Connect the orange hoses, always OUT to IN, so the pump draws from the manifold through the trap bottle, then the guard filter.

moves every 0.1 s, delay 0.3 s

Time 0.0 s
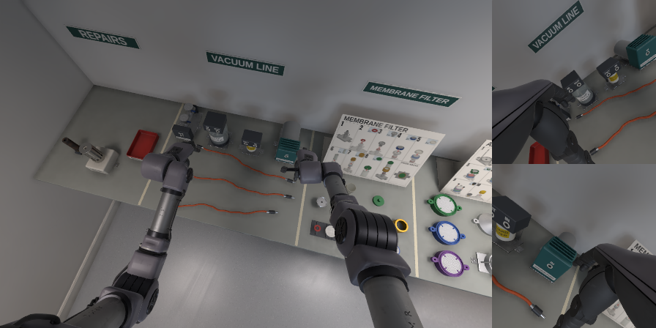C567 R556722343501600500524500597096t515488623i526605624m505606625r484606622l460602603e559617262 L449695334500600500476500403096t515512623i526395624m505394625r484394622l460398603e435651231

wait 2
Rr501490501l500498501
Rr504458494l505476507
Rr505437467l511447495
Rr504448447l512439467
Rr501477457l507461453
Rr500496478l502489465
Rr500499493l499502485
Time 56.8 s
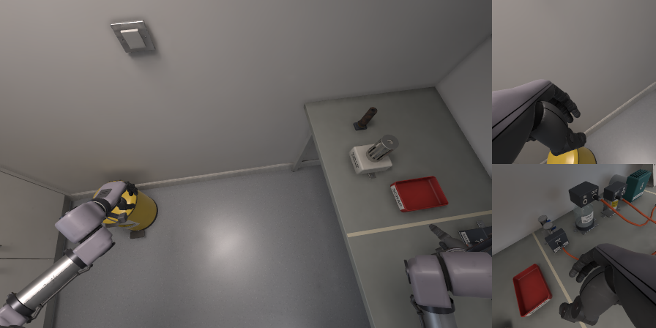C567 R628654265514571569571541443045t515517624i523577626m505577625r489540566l473538559e595634169 L404689298507600501509500400026t515474624i522432626m505433625r489460567l473463560e372616201

B499496489
B498493482
B498491476
B498489470
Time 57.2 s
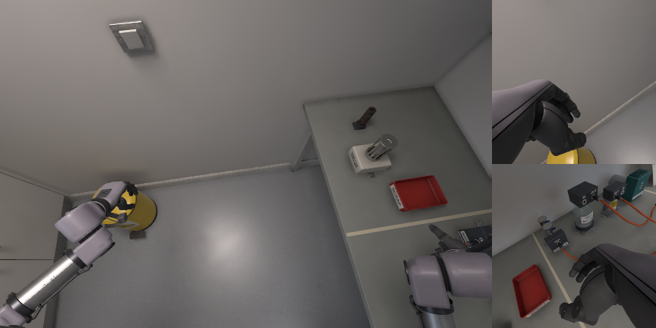C567 R628654265514571569571541443045t515517624i523577626m505577625r489540566l473538559e595634168 L404689298507600501509500400026t515474624i522432626m505433625r489460567l473463560e372616201

B498487464
B497484458
B496482453
B495481449
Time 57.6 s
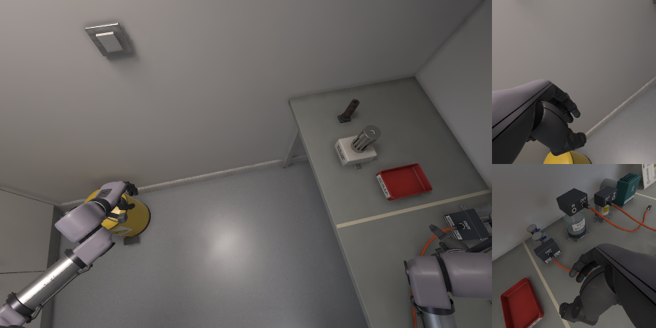C567 R628654265514571569571541443045t515517624i523577626m505577625r489540566l473538559e596634167 L404689298507600501509500400026t515474624i522432626m505433625r489460567l473463560e373616202

B495479444
B495477439
B495476435
B494474431
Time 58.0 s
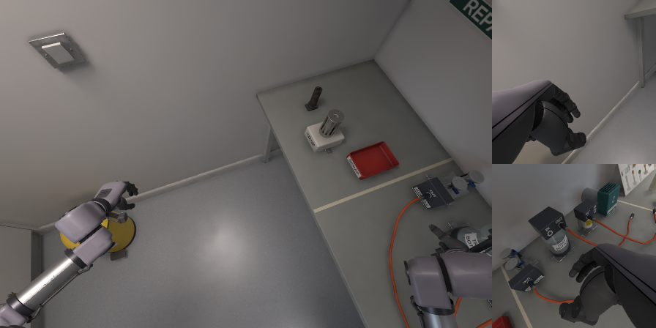C567 R628654265514571569571541443045t515517624i523577626m505577625r489540566l473538559e596634166 L404689298507600501509500400026t515474624i522432626m505433625r489460567l473463560e373616203

B493472427
B493472425
B493471422
L499500500 B492470420
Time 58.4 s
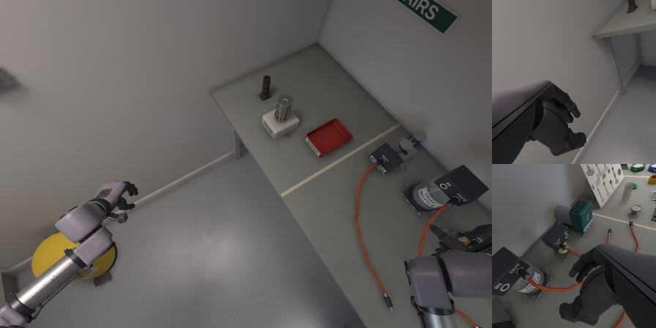C567 R628654265514571569571542443045t515517624i523577626m505577625r489540566l473538559e596633165 L404689298507600501509500400026t515474624i522432626m505433625r489460567l473463560e374616203

B492469418
B492469415
B492469415
B492469416
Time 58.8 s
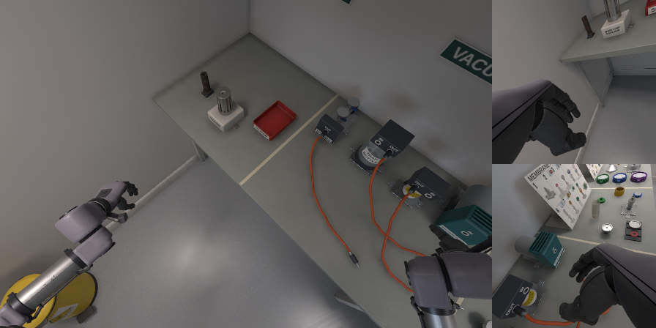C567 R628654265514571569571542443045t515517624i523577626m505577625r489540566l473538559e596633164 L404689298507600501509500400026t515474624i522432626m505433625r489460567l473463560e374616204

B492468415
B492468415
B492469416
B492470418
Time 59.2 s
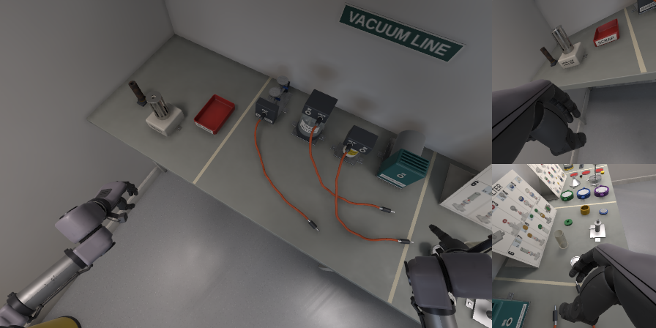C567 R628654265514571569571542443045t515517624i523577626m505577625r489540566l473538559e596633164 L404689298507600501509500400026t515474624i522432626m505433625r489460567l473463560e374616204

B492471421
B493470420
B493472425
B493473428
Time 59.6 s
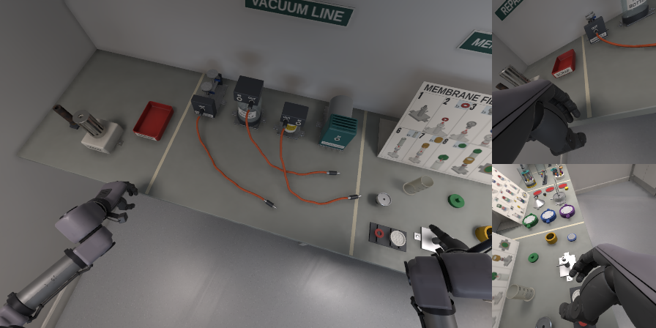C567 R628654265514571569571542443045t515517624i523577626m505577625r489540566l473538559e596633164 L404689298507600501509500400026t515474624i522432626m505433625r489460567l473463560e374616204

B494475432
B495475434
B495477438
B495479442
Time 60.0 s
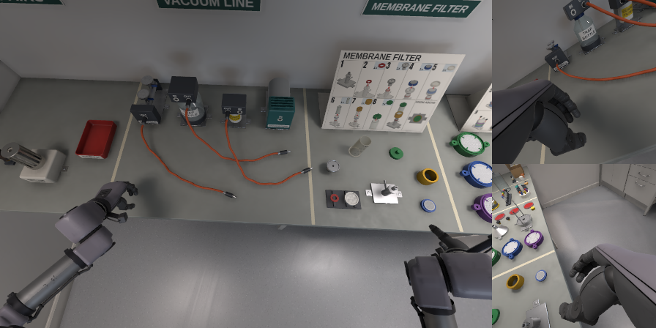C567 R628654265514571569571542443045t515517624i523577626m505577625r489540566l473538559e596633165 L404689298507600501509500400026t515474624i522432626m505433625r489460567l473463560e373616203

B495481449
B496482452
B497484459
B497487464
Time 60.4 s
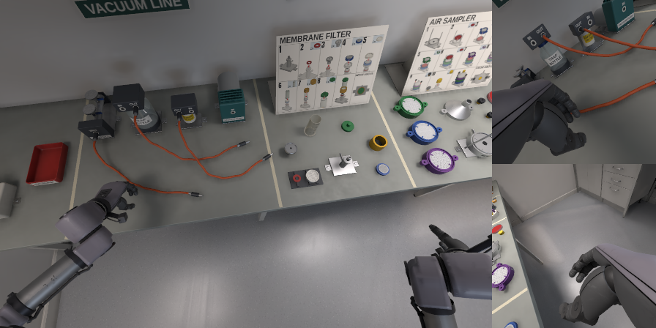C567 R628654265514571569571542443045t515517624i523577626m505577625r489540566l473538559e596633166 L404689298507600501509500400026t515474624i522432626m505433625r489460567l473463560e373616203

B498489469
B498491475
B499493482
B499495488
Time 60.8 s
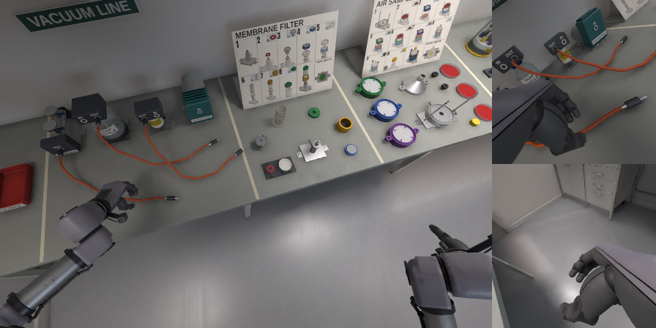C567 R628654265514571569571541443045t515517624i523577626m505577625r489540566l473538559e596634167 L404689298507600501509500400026t515474624i522432626m505433625r489460567l473463560e372616202

B500497494
hold
hold
hold
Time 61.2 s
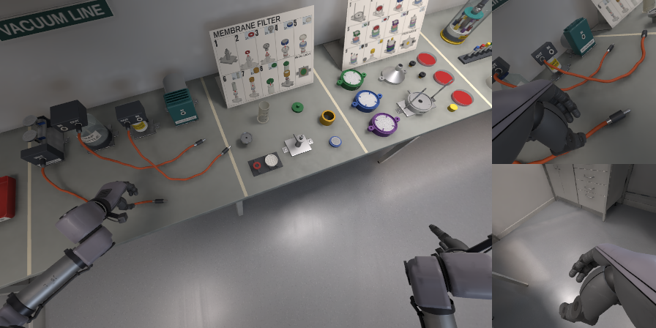C567 R628654265514571569571541443045t515517624i523577626m505577625r489540566l473538559e595634169 L404689298507600501509500400026t515474624i522432626m505433625r489460567l473463560e372616201

hold
hold
L501500500
L507502500
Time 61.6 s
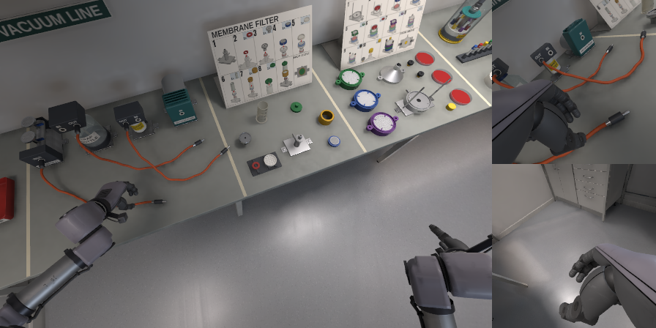C567 R628654265514571569571541443045t515517624i523577626m505577625r489540566l473538559e595634169 L404689298507600501509500400026t515474624i522432626m505433625r489460567l473463560e372616201

L515505501500501500500
L522509501500503500500
L525512502500503500500
L523517502500503500500
L520521501
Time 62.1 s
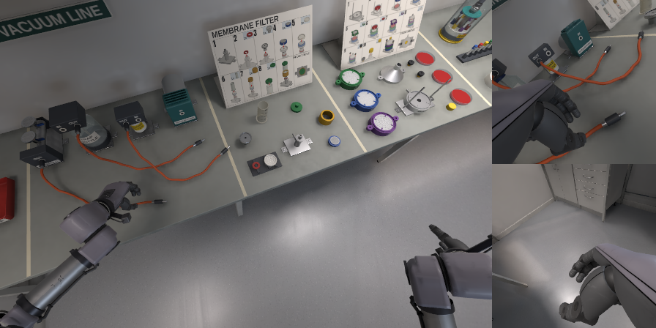C567 R628654265514571569571541443045t515517624i523577626m505577625r489540566l473538559e595634169 L408690298507600501508500400026t515474624i522432626m505433625r489460567l473463560e381625198

L513520501500501500500
L506516500
L501510500
L500506500
